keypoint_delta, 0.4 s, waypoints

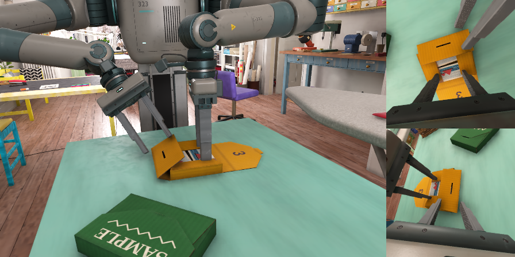R -102 243 620, 54 77 -34, -84 50 -20, 59. L 16 249 581, 1 100 -3, -9 3 100, 73. Base. Camera 280, -1 33 95, 100 4 0

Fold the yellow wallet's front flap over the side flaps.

R501502500496502499503497500 L500504501500501492500500502
